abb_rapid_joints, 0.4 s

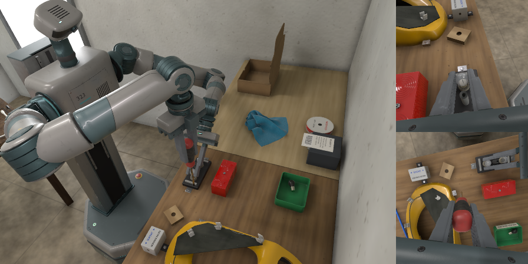R joints 114 23 -91 83 -69 100 -106, 631 -100 299, 0 0 -100, 21 98 0, 29. L joints 57 39 -61 117 -98 60 -15, 548 4 53, 9 -74 -67, -99 -13 0, 22. Torso joints 627. Base. Camera 978 -519 875, -43 60 -67, 85 52 -9
T_ROB_R: MoveAbsJ [114.0,22.9,-91.1,83.2,-69.3,100.4,-105.7], vmax, fine, tool0;
T_ROB_R: g_MoveTo 28.6;
T_ROB_L: MoveAbsJ [56.6,39.0,-60.9,117.2,-98.4,59.9,-15.5], vmax, fine, tool0;
T_ROB_L: g_MoveTo 22.4;
Set_torso [626.6];
Set_base [0.0,0.0,0.0];

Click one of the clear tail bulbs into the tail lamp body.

T_ROB_R: MoveAbsJ [114.0,22.8,-91.1,83.1,-69.3,100.4,-105.7], vmax, fine, tool0;
T_ROB_R: g_MoveTo 18.7;
T_ROB_L: MoveAbsJ [56.3,38.9,-61.2,117.2,-99.1,59.8,-15.6], vmax, fine, tool0;
T_ROB_L: g_MoveTo 0.3;
Set_base [0.0,-0.1,0.0];
